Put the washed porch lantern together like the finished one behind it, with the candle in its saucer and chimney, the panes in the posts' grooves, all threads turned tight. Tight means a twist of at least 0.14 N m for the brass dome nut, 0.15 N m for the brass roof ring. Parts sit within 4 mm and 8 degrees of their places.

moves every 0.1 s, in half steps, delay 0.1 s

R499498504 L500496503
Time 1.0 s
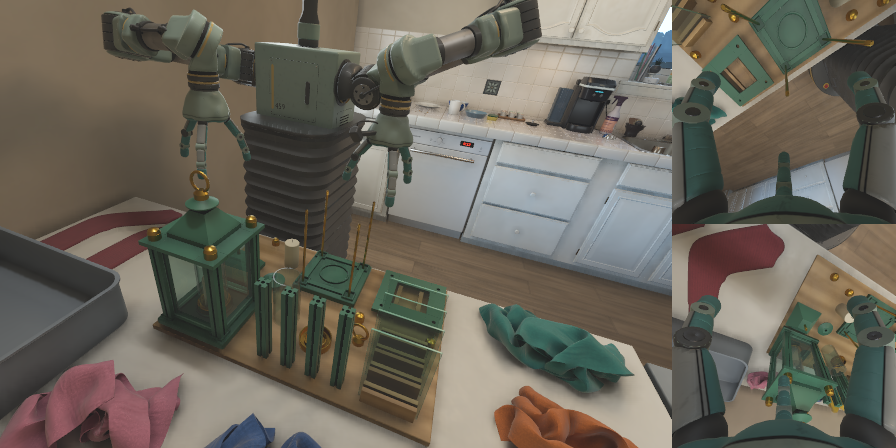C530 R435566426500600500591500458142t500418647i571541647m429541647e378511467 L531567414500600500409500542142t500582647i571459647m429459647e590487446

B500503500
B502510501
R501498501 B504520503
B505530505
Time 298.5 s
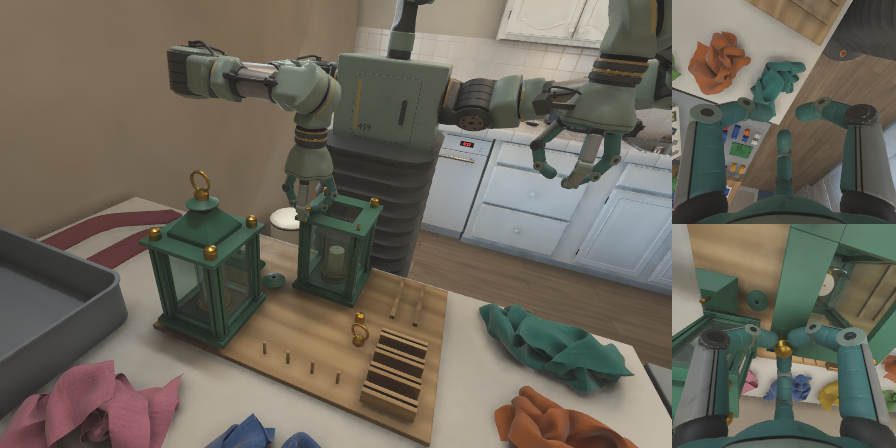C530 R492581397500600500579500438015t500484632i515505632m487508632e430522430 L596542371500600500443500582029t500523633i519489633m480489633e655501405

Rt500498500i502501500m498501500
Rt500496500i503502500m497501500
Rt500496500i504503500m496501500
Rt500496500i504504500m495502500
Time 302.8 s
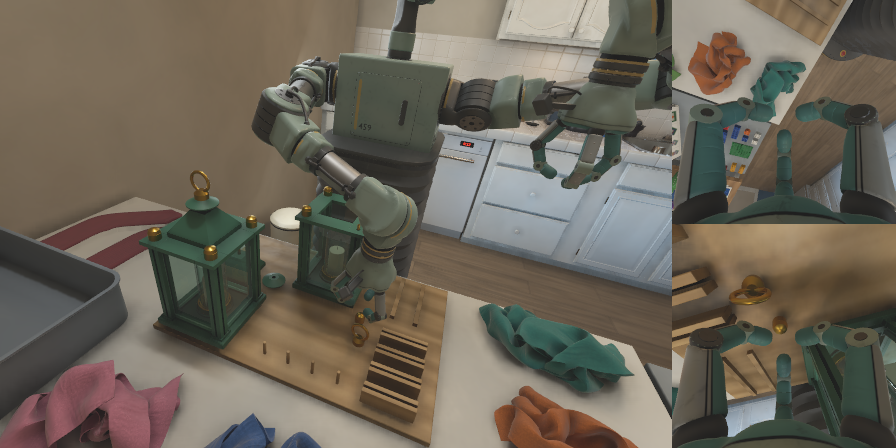C530 R524620373496599512458487590029t500477633i519511633m480511633e476537410 L596542371500600500443500582029t500523633i519489633m480489633e655501405

hold
hold
hold
R501512501
R503526503500498500500
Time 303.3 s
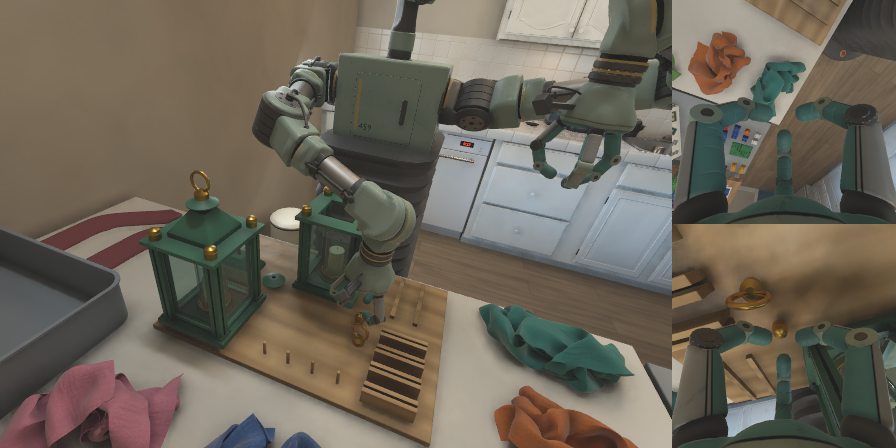C530 R524621373496599512458488590029t500477633i519511633m480511633e476537410 L596542371500600500443500582029t500523633i519489633m480489633e655501405

R503536503
R500532503
R499520501
hold
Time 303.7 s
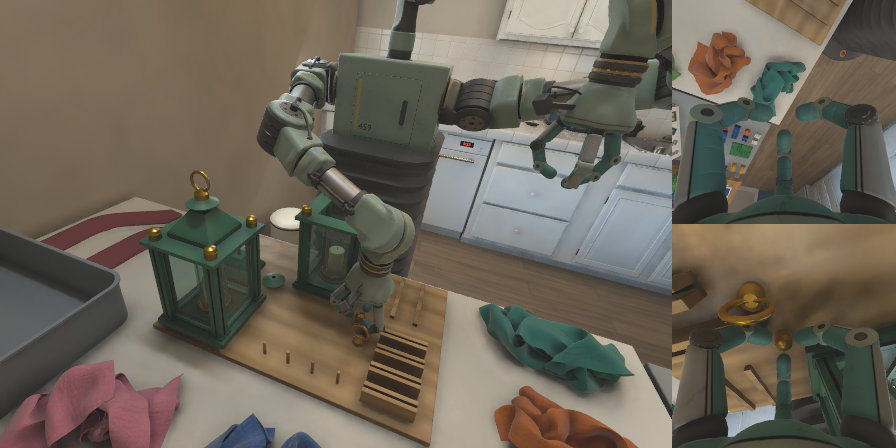C530 R524628373496599512458487590029t500477633i519511633m480511633e479542410 L596543371500600500443500582029t500523633i519489633m480489633e655501405

R499500504
Rt500504500i496498500m504498500
Rt500505500
Rt500505500i496498500m504498500
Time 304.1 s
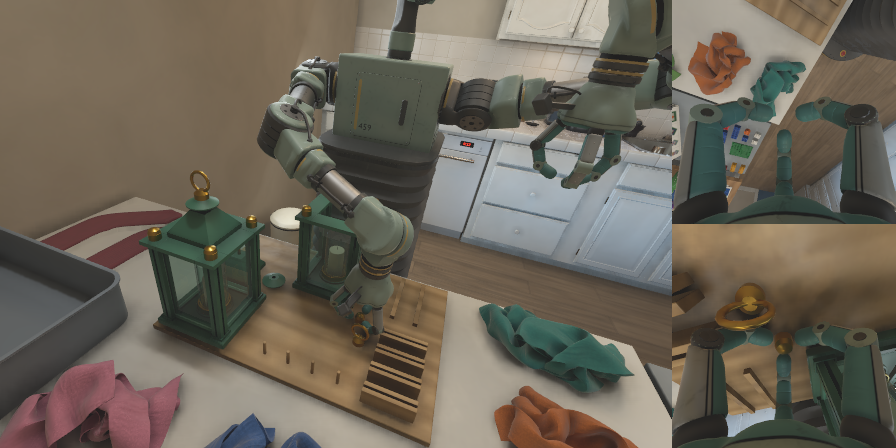C530 R524628373496599512457488590026t500479633i518510633m482510633e479542410 L596542371500600500443500582029t500523633i519489633m480489633e655501405

Rt500504500i496497500m505497500
Rt500504500i496497500
Rt500499500i499500500m505497500
Rt500501499i497499498m503499498
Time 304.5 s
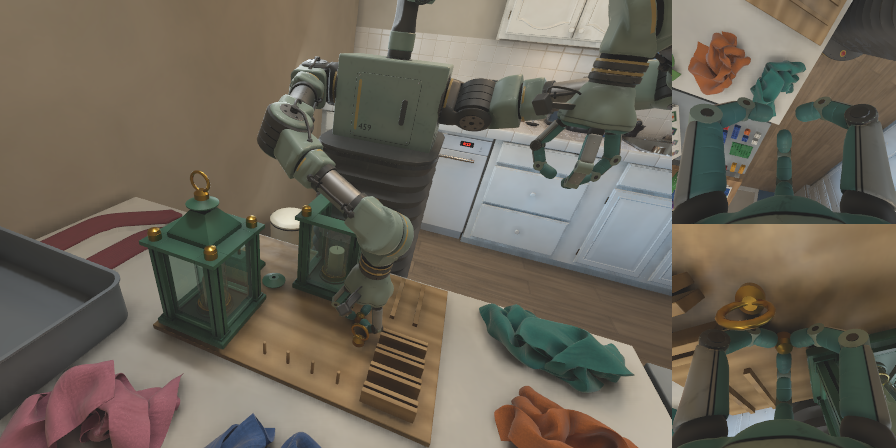C530 R524628373496599512458488590017t500483633i515508633m486508633e479542410 L596542371500600500443500582029t500523633i519489633m480489633e655501405

Rt500503497i494497495m505497495
Rt500504497
Rm504498497
hold
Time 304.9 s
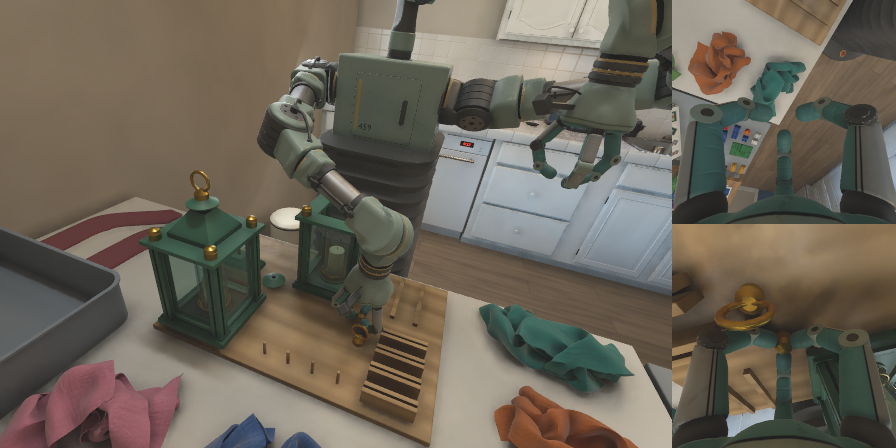C530 R524628373496599512458488590016t500483632i514508632m487507632e479542410 L596542371500600500443500582029t500523633i519489633m480489633e655501405

hold
hold
Rt500504498i495496497m505497497
R500496503
hold
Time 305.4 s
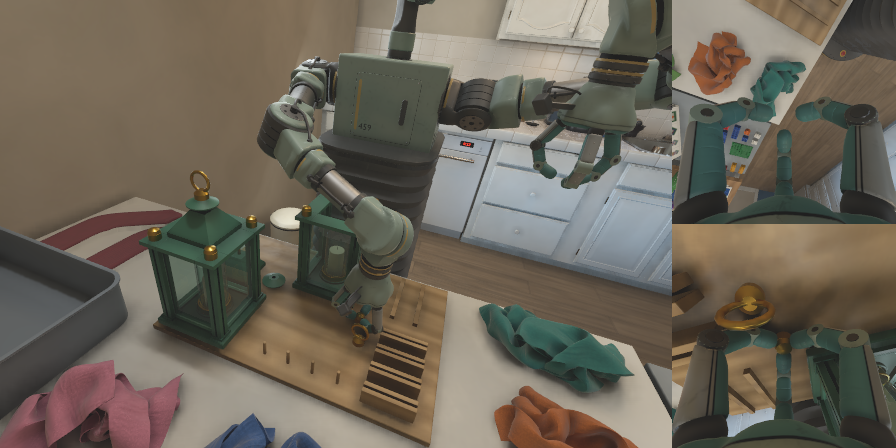C530 R524628373496599512458488590016t500483632i514508632m487507632e479542410 L596542371500600500443500582029t500523633i519489633m480489633e655501405

Rt500504497
hold
hold
R499472504t500505497i494496496
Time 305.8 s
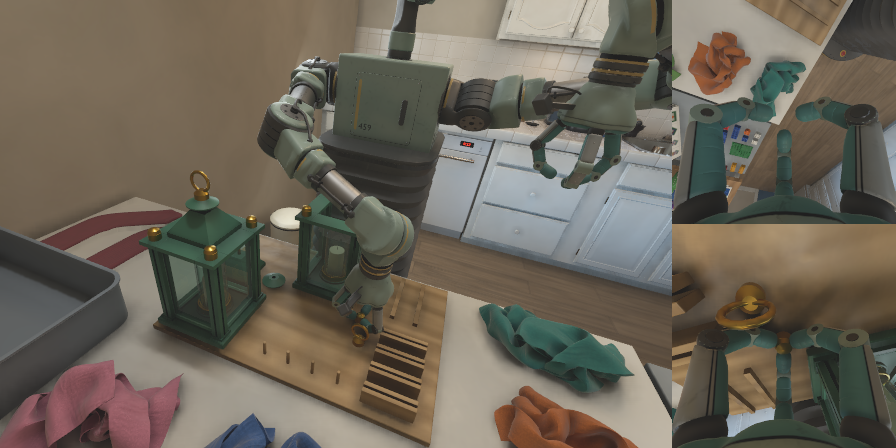C530 R524628373496599512458488590016t500483632i514508632m487507632e479542410 L596542371500600500443500582029t500523633i519489633m480489633e655501405

R499446504m506497496
R497416503
R497402503
R499394501i493495496m506496496
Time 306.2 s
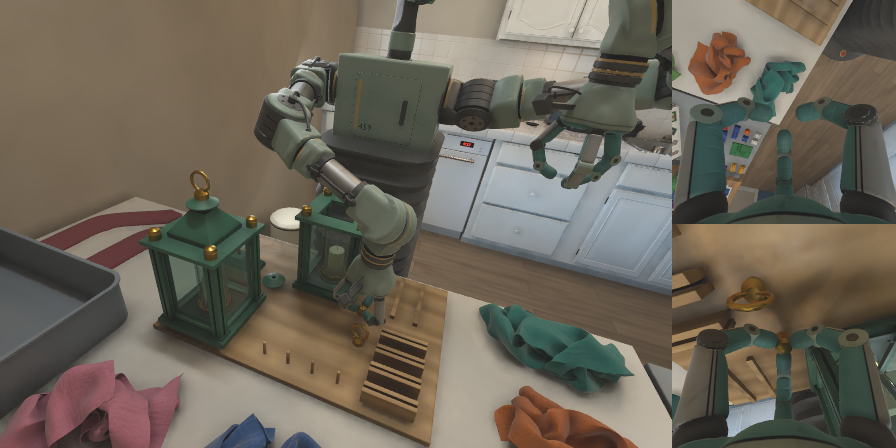C530 R524618373496599511458488590016t500483632i514508632m487507632e476534410 L596542371500600500443500582029t500523633i519489633m480489633e655501405

R500394503
R499394504
R497392506e493438505
R497392506
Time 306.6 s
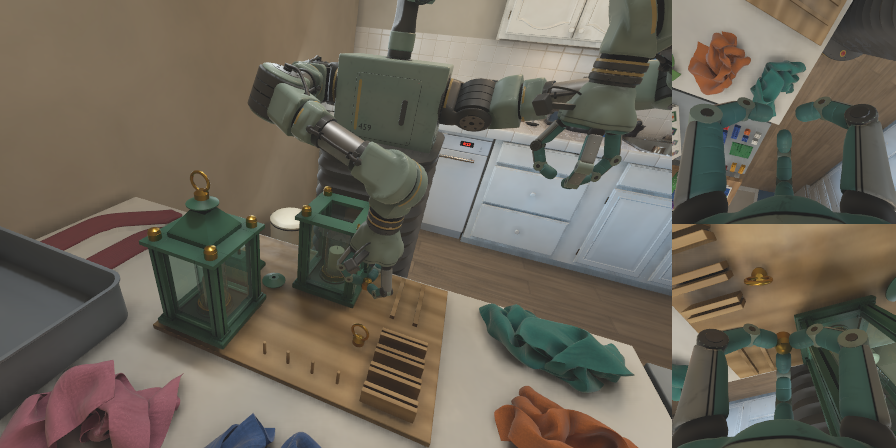C530 R525602373496599512458488590016t500483632i514507632m487507632e475524410 L596543371500600500443500582029t500523633i519489633m480489633e655501405

R497394506500496500500
R495404512500474500500
R494416519500448500500
R488430527500418500500
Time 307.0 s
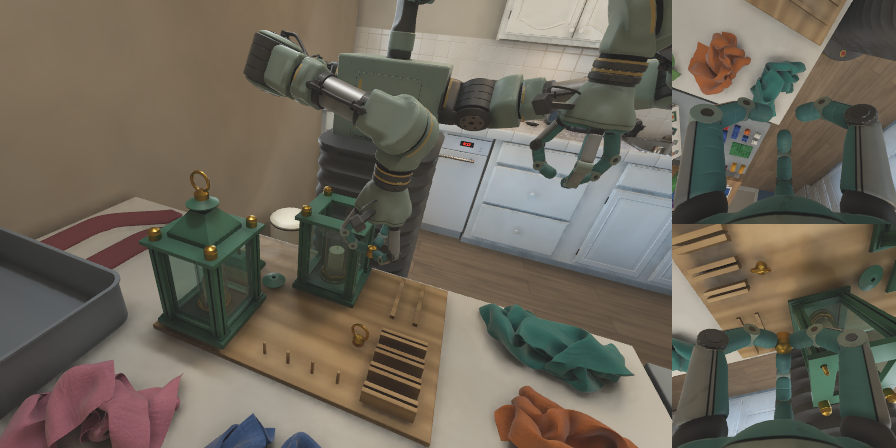C530 R524581374495599511449488585016t500483632i514507632m487507632e473508412 L596542371500600500443500582029t500523633i519489633m480489633e655501405

R486442533500396500500
R483450536500384500500
R485456537501380501500
R483462536501380501500
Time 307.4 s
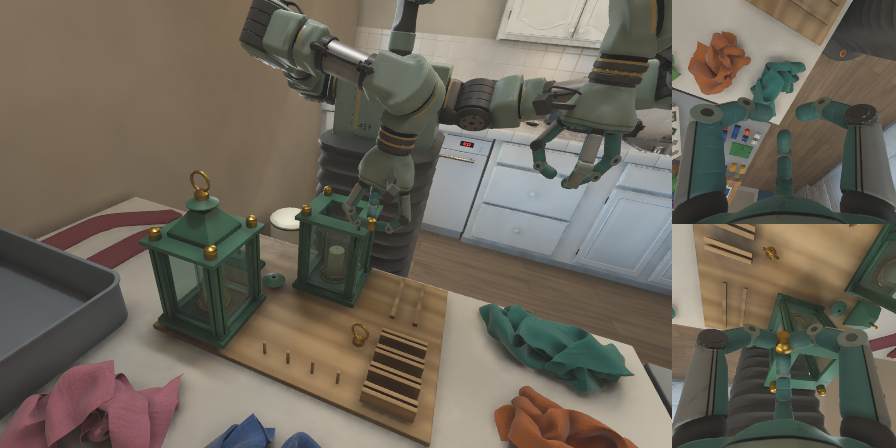C530 R522571379489599505408488538016t500483632i514507632m487507632e470498416 L596542371500600500443500582029t500523633i519489633m480489633e655501405

R485468535501382501500
R486478533500388500500
R489492530500402500500
R490516523501434499500
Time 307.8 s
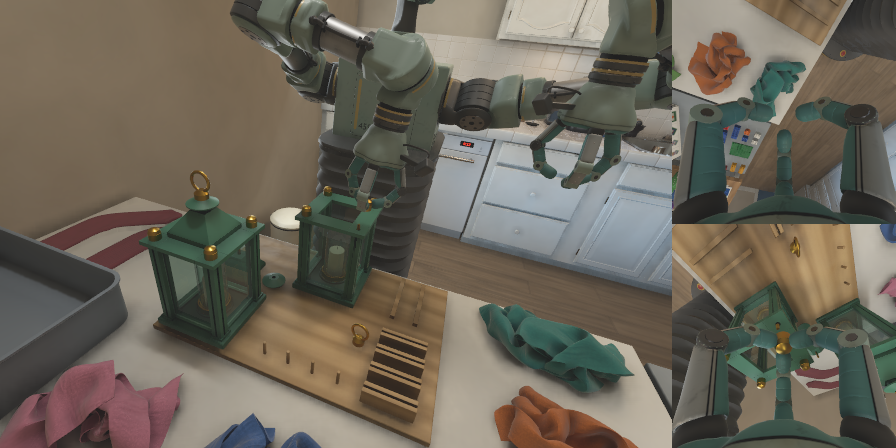C530 R519566385488599496406487468016t500483632i514507632m487507632e465491420 L596542371500600500443500582029t500523633i519489633m480489633e655501405

R494534516
R495532509
R497516506t500506496i494495496m505497497
hold
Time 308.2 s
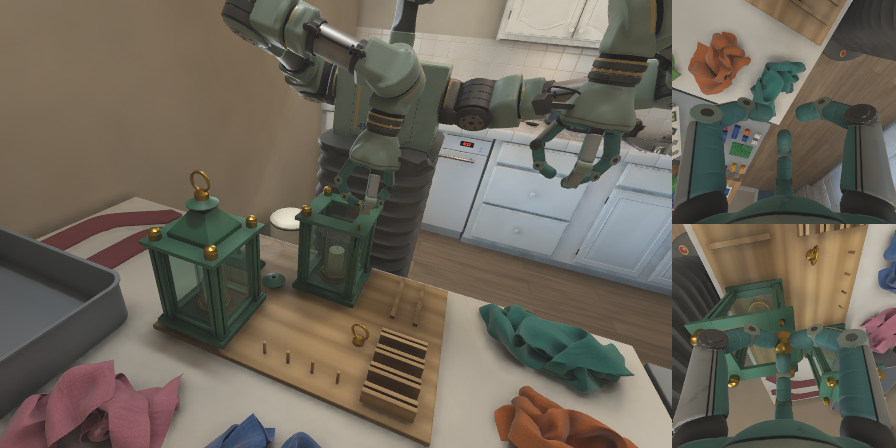C530 R518571387489599495415488449016t500483632i514507632m487507632e463494419 L596542371500600500443500582029t500523633i519489633m480489633e655501405

hold
hold
R499508501500500497500
R497518500500500494500
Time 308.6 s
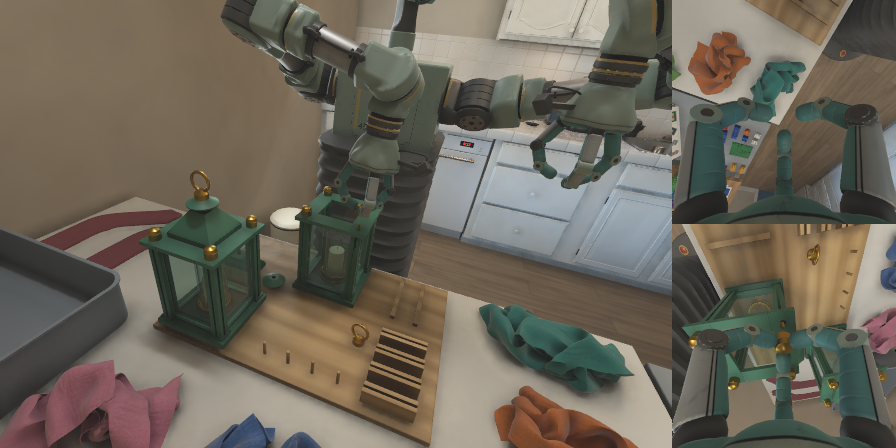C530 R518571387489599495415488449016t500483632i514507632m487507632e463495419 L596542371500600500443500582029t500523633i519489633m480489633e655501405

R497524500498500493500
R499522501500500494500
R500518503
R500512503
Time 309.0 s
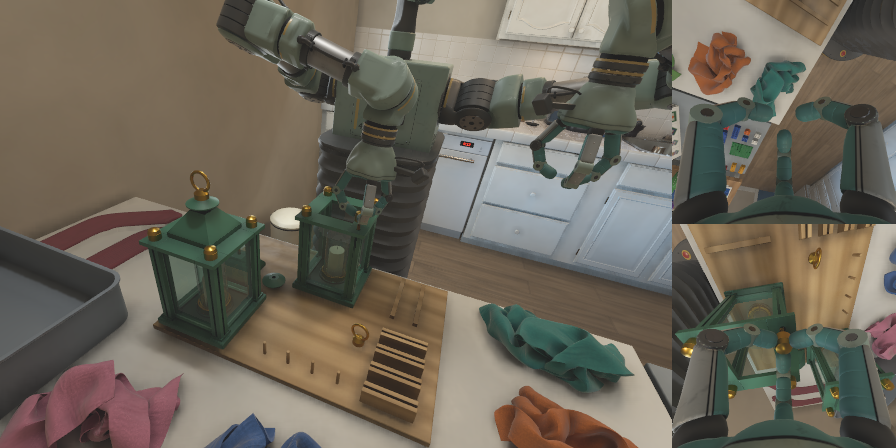C530 R518575386493600495415491449016t500483632i514507632m487507632e461498418 L596542371500600500443500582029t500523633i519489633m480489633e655501405

R499510504499500499500
R499510504
hold
hold
